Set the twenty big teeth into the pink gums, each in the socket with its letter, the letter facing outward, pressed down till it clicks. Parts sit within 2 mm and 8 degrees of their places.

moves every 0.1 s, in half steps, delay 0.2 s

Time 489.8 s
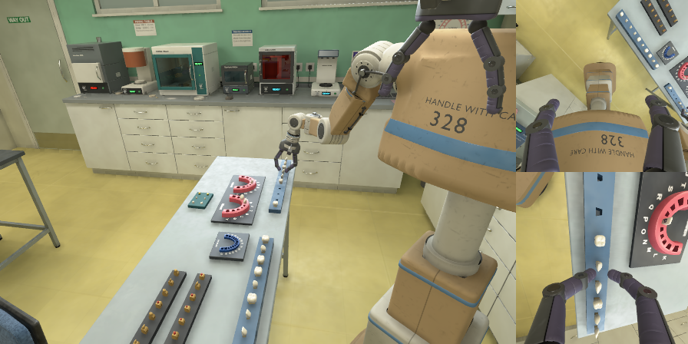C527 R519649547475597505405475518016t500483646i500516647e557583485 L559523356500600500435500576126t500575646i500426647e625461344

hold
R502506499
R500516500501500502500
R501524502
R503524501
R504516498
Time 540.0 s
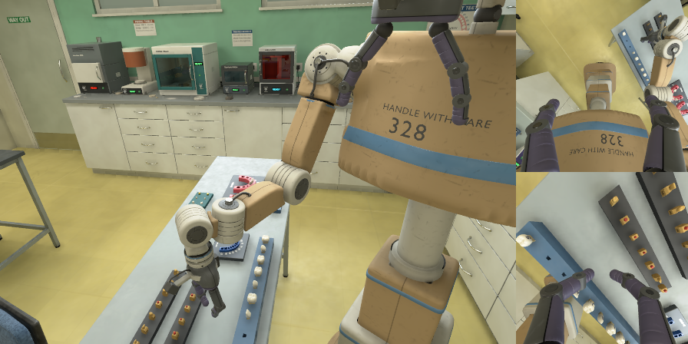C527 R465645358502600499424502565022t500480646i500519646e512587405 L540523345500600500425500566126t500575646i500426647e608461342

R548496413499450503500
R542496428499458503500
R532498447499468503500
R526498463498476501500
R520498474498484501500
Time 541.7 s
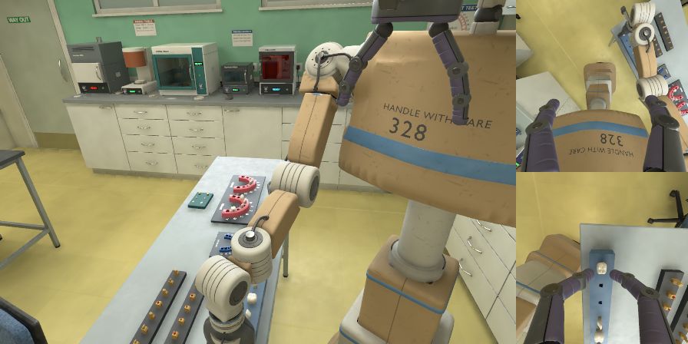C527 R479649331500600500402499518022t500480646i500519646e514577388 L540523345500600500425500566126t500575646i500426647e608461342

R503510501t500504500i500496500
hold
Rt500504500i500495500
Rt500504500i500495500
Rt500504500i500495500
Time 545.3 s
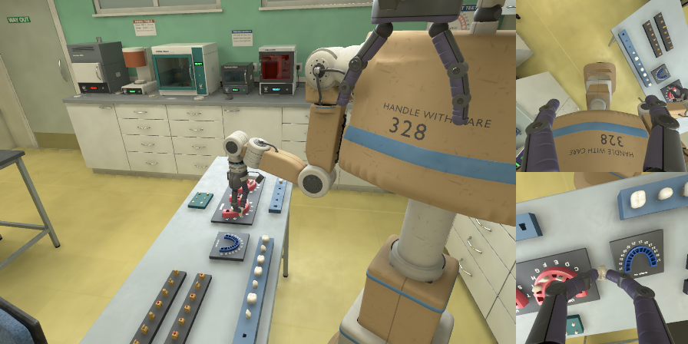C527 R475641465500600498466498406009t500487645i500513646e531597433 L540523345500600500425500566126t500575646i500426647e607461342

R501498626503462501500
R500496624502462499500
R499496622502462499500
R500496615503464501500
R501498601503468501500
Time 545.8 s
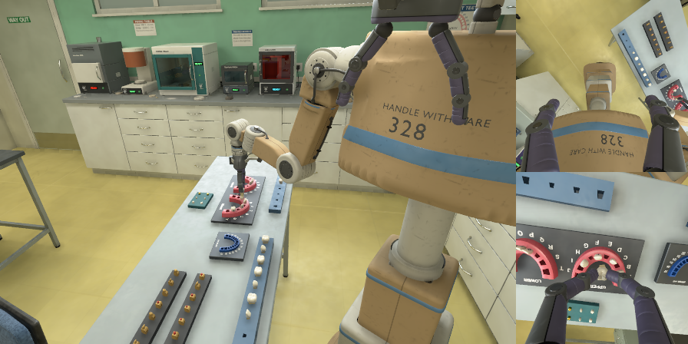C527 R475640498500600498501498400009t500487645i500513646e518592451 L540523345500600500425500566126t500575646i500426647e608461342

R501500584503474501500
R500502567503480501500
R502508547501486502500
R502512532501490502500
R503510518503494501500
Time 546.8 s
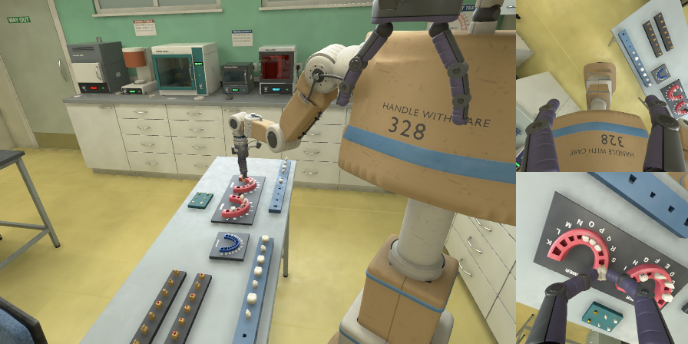C527 R474644525501600499529499404009t500487645i500513646e514582471 L540523345500600500425500566126t500575646i500426647e608461342

hold
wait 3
R503496497
hold
hold
hold
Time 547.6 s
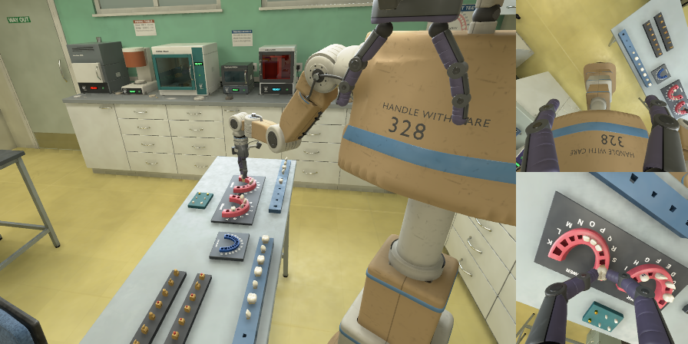C527 R474644525500600500529499404009t500487645i500513646e514582471 L540523345500600500425500566126t500575646i500426647e608461342

R502504499
R502512499498498501500
R504518498
R506518500
R506514500
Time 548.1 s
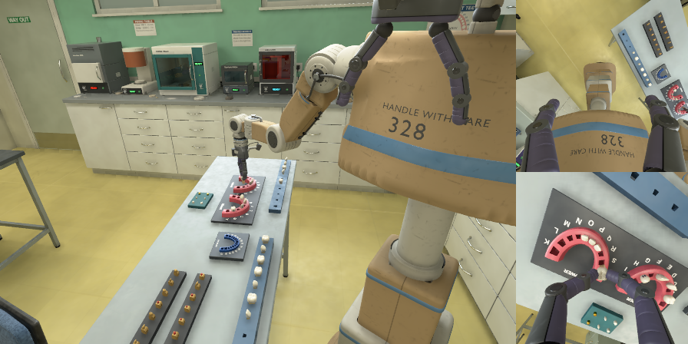C527 R474647525500600499530499405009t500487645i500513646e514581472 L540523345500600500425500566126t500575646i500426647e608461342

R504508498
R502500499
hold
hold
hold
hold
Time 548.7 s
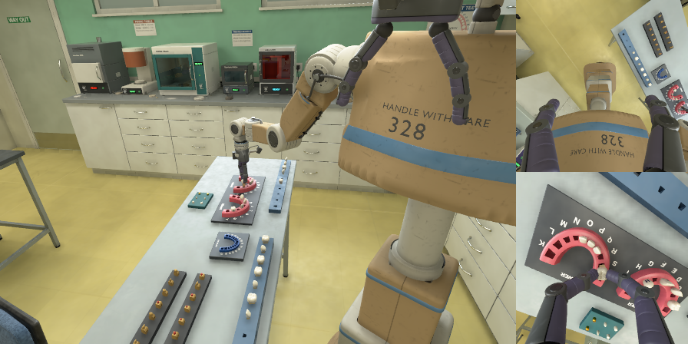C527 R474650525500600499530499405009t500487645i500513646e514581472 L540523345500600500425500566126t500575646i500426647e608461342

R503498501
R501502502501500502500
R500506500
R499508498
R502512499
R504518500
R504522498
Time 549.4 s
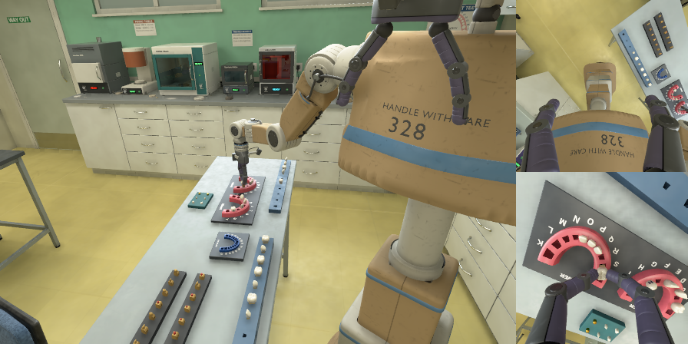C527 R474652525500600499530499405009t500487645i500513646e514581473 L540523345500600500425500566126t500575646i500426647e608461342

R502522499
R502520499
R504524498
R504522498500500500500
R504520498
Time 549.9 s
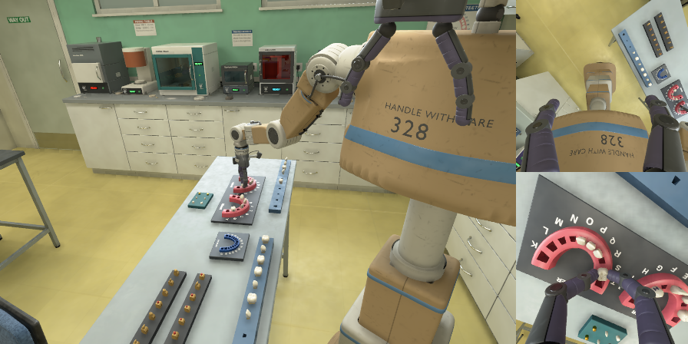C527 R474656525499600500530500405009t500488644i500514645e513579475 L541523344500600500425500566126t500575646i500426647e607461342

R504508498
R503496497
R503492497
R502490499
hold
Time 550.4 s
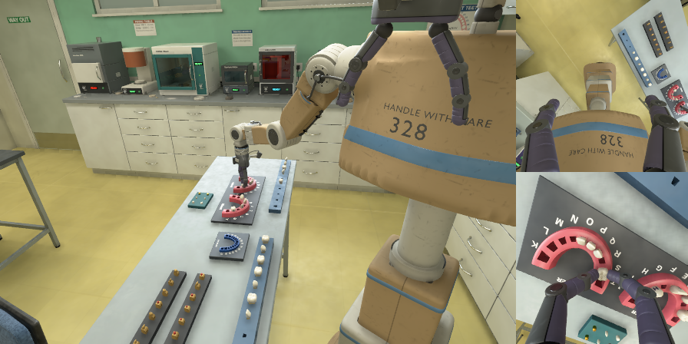C527 R474655525500600499530499405009t500488644i500514645e514580474 L540523345500600500425500566126t500575646i500426647e607461342

hold
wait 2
Rt500519490i500470484
Rt500507497i500489496
R502480499t500499500i500501500
R502466499t500497500i500503500
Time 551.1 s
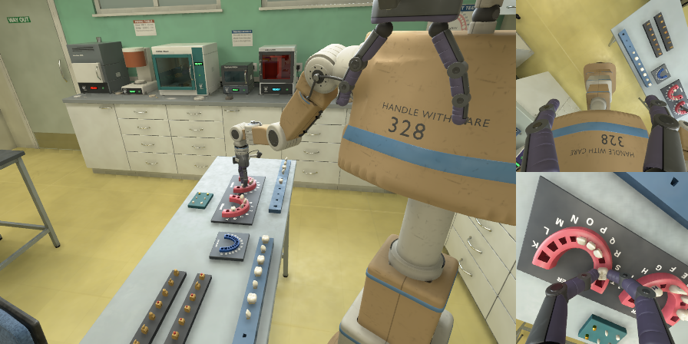C527 R474655525500600499530499405010t500488645i500514646e515581473 L540523345500600500425500566126t500575646i500426647e608461342

R504456498t500495500i500504499
R506452498t500494501i500505501
R504456498t500495501
R504464498t500496501i500502501
R504476498
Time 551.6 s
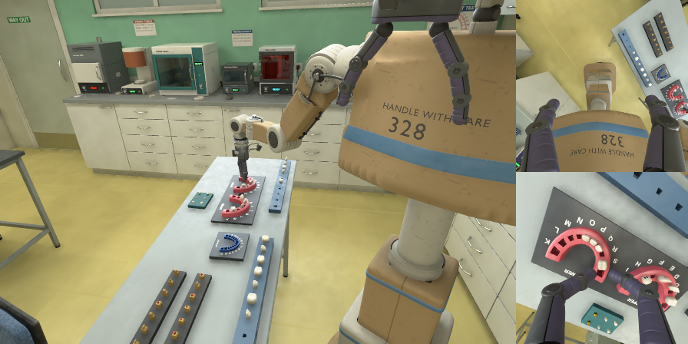C527 R474645525499600500530500405019t500482645i500518646e514582471 L540523345500600500425500566126t500575646i500426647e608461342

R502488499i500501500
R502492499i500501500
hold
hold
hold
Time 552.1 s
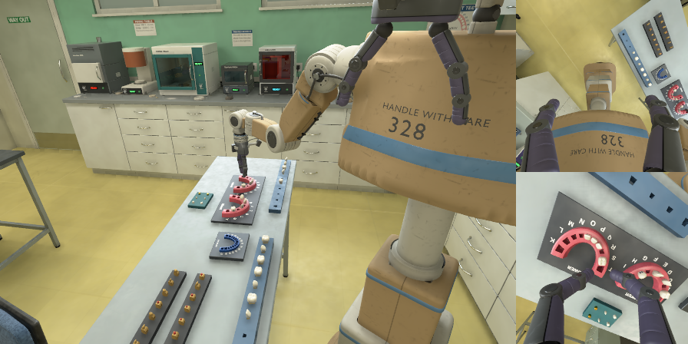C527 R474641525499600499530500405023t500480646i500520647e514582471 L540523345500600500425500566126t500575646i500426647e608461342

B497499502
B489495509
B478491519
B468487528
B459482535
B454480538
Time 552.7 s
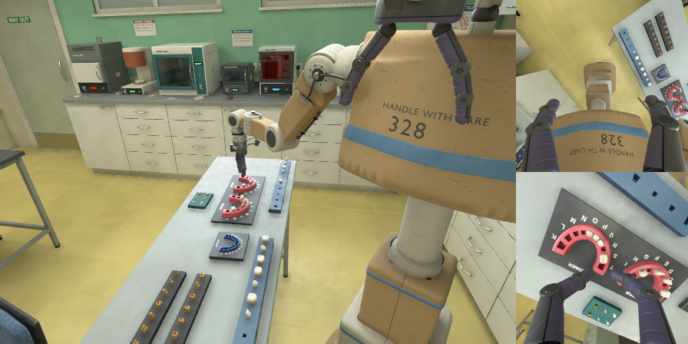C527 R471641526500600500534500406023t500480646i500520647e512581476 L544523349500600500422500563126t500575646i500426647e613460352

B453480540
B456481537
B461483533
B469487526
B480492517
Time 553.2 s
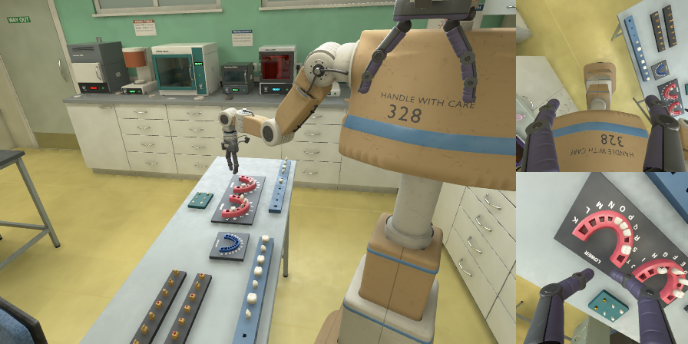C527 R460642534499600499547499412023t500480646i500520647e508582488 L557523368500600500414500551126t500575646i500426647e625461379

hold
hold
hold
hold
hold
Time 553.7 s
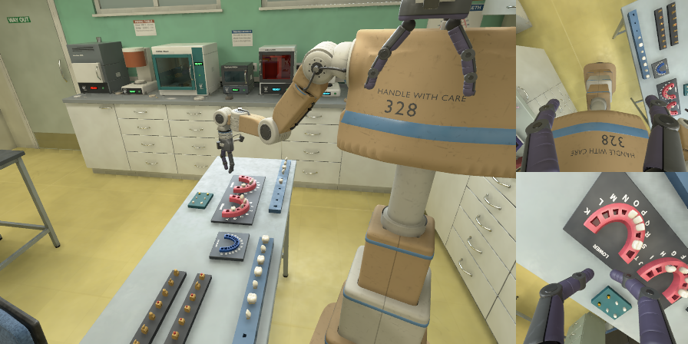C527 R457641535500600499550500414023t500480646i500520647e507582490 L561523373500600500412500548126t500575646i500426647e627461385

hold
hold
hold
R503496501500502500500
R503498512500510500500
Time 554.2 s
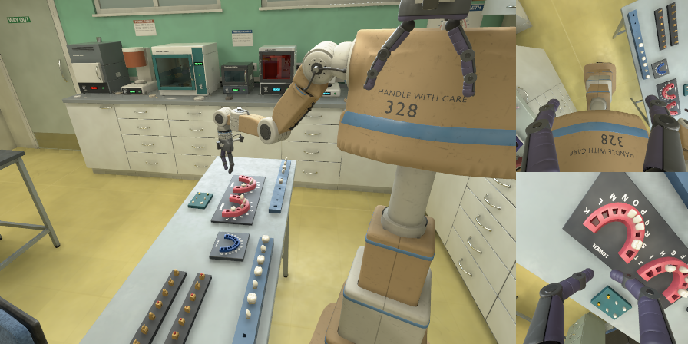C527 R457642535500600499550499414023t500480646i500520647e507582490 L561523373500600500412500548126t500575646i500426647e627461385

R503500529500522500500
R509502548500542500500
R519504566500560500500
R533504573500576500500
R548504573500586500500
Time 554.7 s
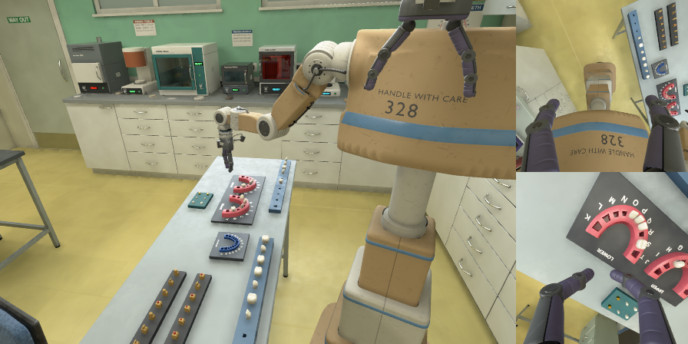C527 R458643543500600499528499404023t500480646i500520647e506577497 L561523373500600500412500548126t500575646i500426647e627461385

R567506561502592499500
R581506544502594499500
R593502524502594499500
R602498505500594500500
R609498480500592500500
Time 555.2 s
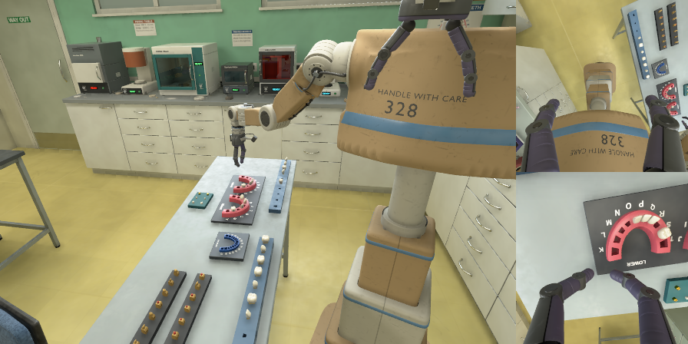C527 R473645558498600499450498414023t500480646i500520647e512577501 L561523373500600500412500548126t500575646i500426647e627461385

R611498460499590498500
R604498443499584498500
R597500431497576499500
R581504429497562499500
R564508434497550499500e555522451
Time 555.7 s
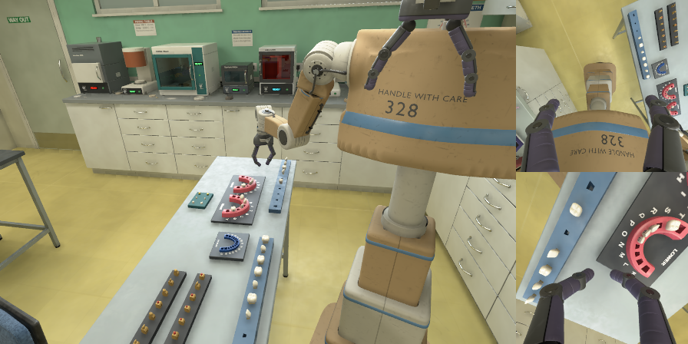C527 R501645550497600500402497478023t500480646i500520647e530591486 L561523373500600500412500548126t500575646i500426647e627461385

R546514448497536499500
R530518463498524501500
R519516477500514500500
R512510486499508498500
hold
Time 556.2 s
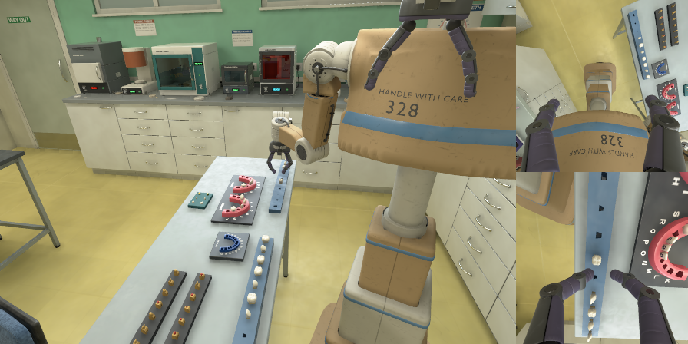C527 R514648537497600501401497515023t500480646i500520647e539595475 L561523373500600500412500548126t500575646i500426647e627461385

R504502498
hold
R502498499
hold
hold
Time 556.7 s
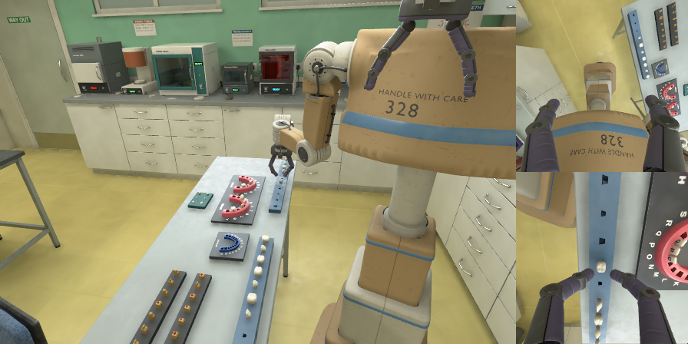C527 R515650535498600500402498518023t500480646i500520647e539596474 L561523373500600500412500548126t500575646i500426647e627461385

R504508500501502502500
R505518502
R503524503
R503524501
R502518499
R503510501t500504500i500495500
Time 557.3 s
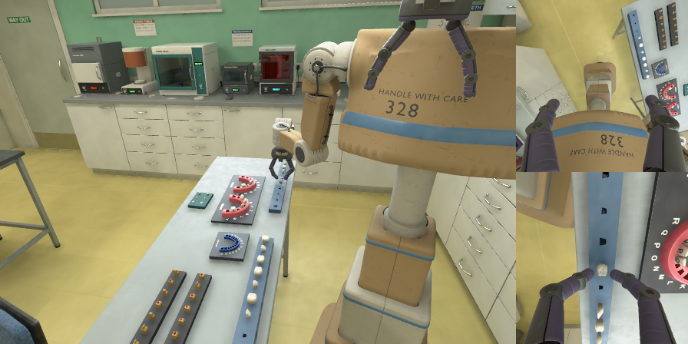C527 R516655536497600500402497518023t500480646i500520647e536596473 L561523373500600500412500548126t500575646i500426647e627461385

R503504501
Rt500504500i500495500
Rt500504500i500495500
R502496499t500504500i500495500
Rt500504498i500492497
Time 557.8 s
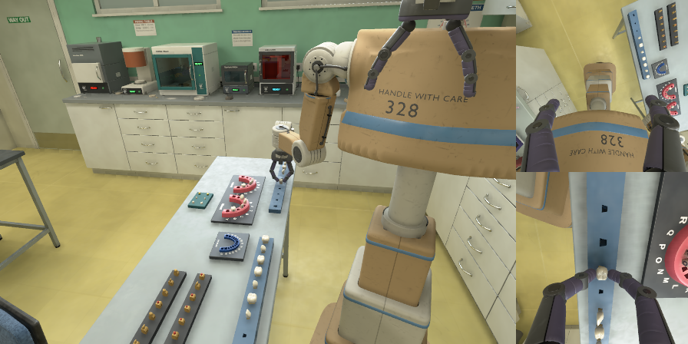C527 R516657536497600501402497518014t500484646i500515647e535596472 L561523373500600500412500548126t500575646i500426647e627461385

Rt500514493i500477488
Rt500524487i500464478
R503496501t500526485i500463475
R502484499t500526485i500463476
R501468502t500526486
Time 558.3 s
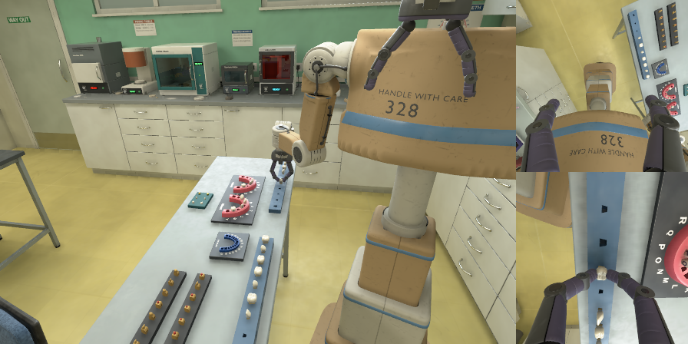C527 R516657536497600501402497518009t500486645i500512646e535596472 L561523373500600500412500548126t500575646i500426647e627461385

R492458516500490500500
R475450532500478500500
R448442552500462500500
R426442566498444501500
R407462563498428501500
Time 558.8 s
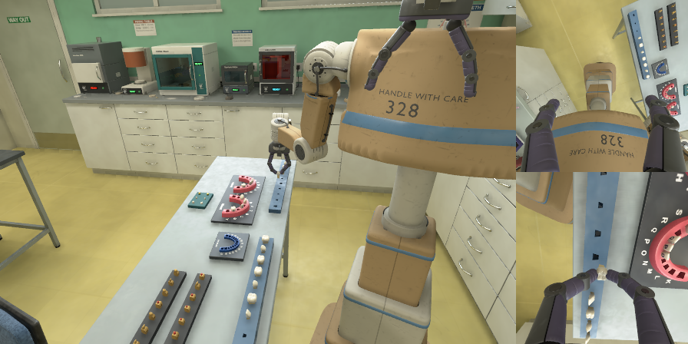C527 R510646542497600501400497503009t500487645i500513646e535594481 L561523373500600500412500548126t500575646i500426647e627461385

R398484547500420500500
R405492521501422502500
R422496496501430502500
R443500483502442504500
R459504476501452502500
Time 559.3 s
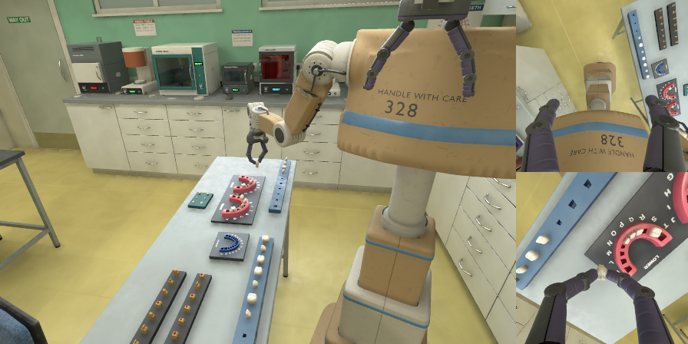C527 R485641552499600498420498439009t500487645i500513646e519585493 L561523373500600500412500548126t500575646i500426647e627461385

R473508477501466502500
R484512483501478502500
R493510488501486502500
R500508494
R501502497501498502500
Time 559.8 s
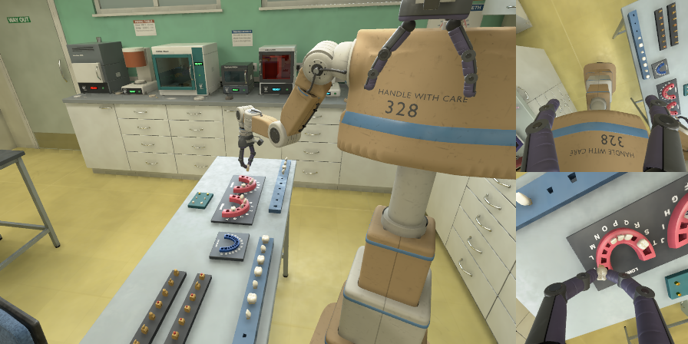C527 R477644546499600498442498419009t500487645i500513646e516586491 L561523373500600500412500548126t500575646i500426647e627461385

hold
hold
hold
R503506497499496498500
R502514495499492498500
R503518497
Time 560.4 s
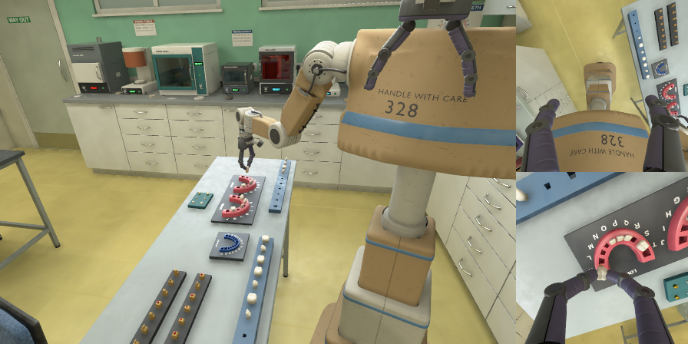C527 R477645546498600498443498418009t500487645i500513646e516586490 L561523373500600500412500548126t500575646i500426647e627461385

R506520498
R506514498
R502508499
hold
hold
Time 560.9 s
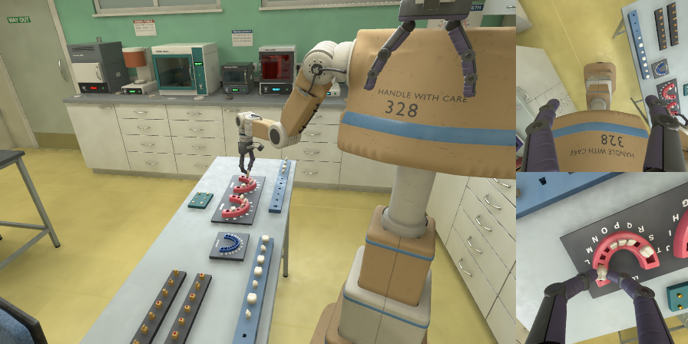C527 R477650545499600498446498416009t500487645i500513646e516586490 L561523373500600500412500548126t500575646i500426647e627461385

R503496501
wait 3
R503496501
R503498503
R502502504
R501508502
R502514499
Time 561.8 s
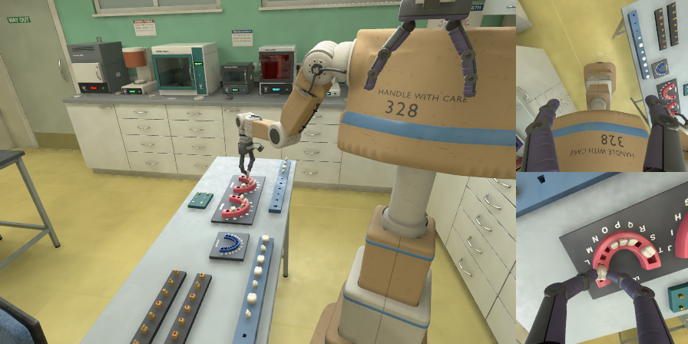C527 R477650546499600498446498416009t500487645i500513646e516586491 L561523373500600500412500548126t500575646i500426647e627461385

R504518498
R504522498
R504524498
R502518499
R504522498
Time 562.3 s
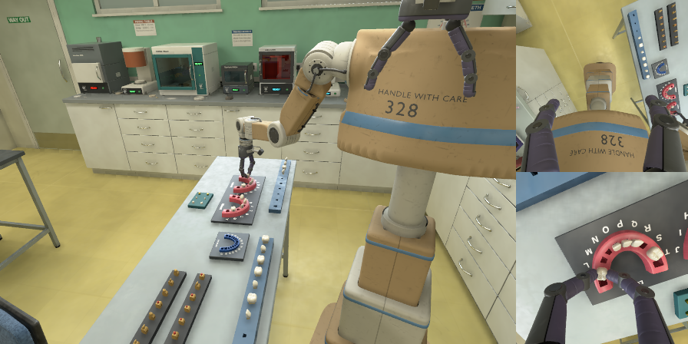C527 R477655546499600498446498416009t500487645i500513646e515585491 L561523373500600500412500548126t500575646i500426647e627461385

R504522498
R504518498
R504508498
R504496498
R504492498
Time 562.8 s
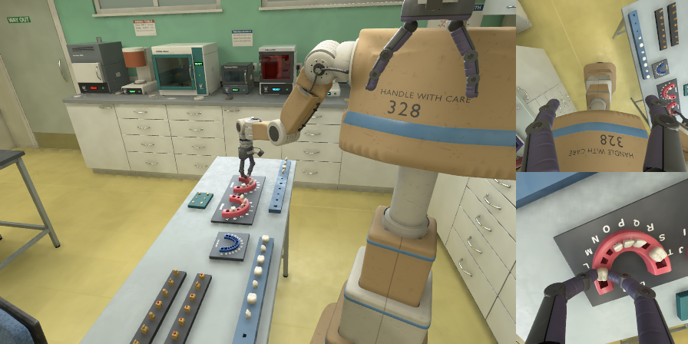C527 R477656546498600499446498416009t500487644i500513645e515585492 L561523373500600500412500548126t500575646i500426647e627461385

R504488498
hold
hold
hold
hold
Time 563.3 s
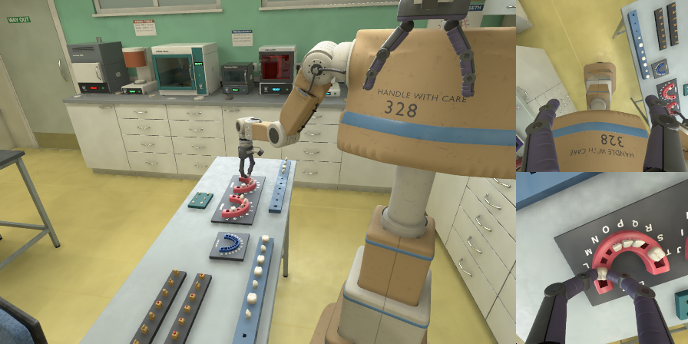C527 R477655546499600498446498416009t500487645i500513645e516586491 L560523373500600500412500548126t500575646i500426647e627461385

hold
R502492499t500514494i500479490
Rt500501500i500499500
R502480499t500498500i500502500
R501468497t500496500i500504500
R496458486500496500500
R489454474499490498500t500499500i500502500
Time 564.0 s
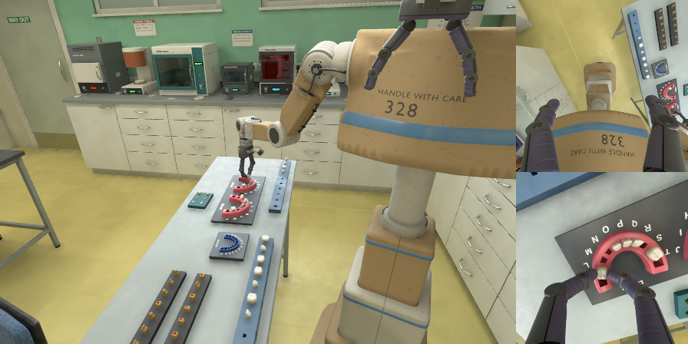C527 R477653546499600498446498416011t500485645i500514646e516586490 L561523373500600500412500548126t500575646i500426647e627460385

R482468451497480499500i500501500
R474484428496472502500t500500501
R466492404496466502500
R465496391496462502500
R468498381496458500500
